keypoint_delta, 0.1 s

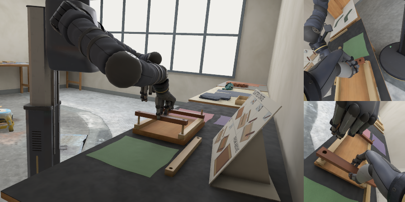R 60 252 978, -2 100 2, 45 0 89, 23, tips 15 26 124, 24 63 126, 6 64 125, -10 43 56, -22 42 51. L -20 196 1068, 0 100 0, 19 0 98, 0, tips 15 -41 124, 24 -50 125, 6 -50 125, -10 -41 61, -21 -40 55. Base. Camera 1160, 1 19 98, 100 -8 0

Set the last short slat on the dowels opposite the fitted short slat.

R500505500507500513494501487t502521494i498488496m500491496r500500500l501499500 L500500500t501497499i499502499m500502499r500500500l501500500 B500500500
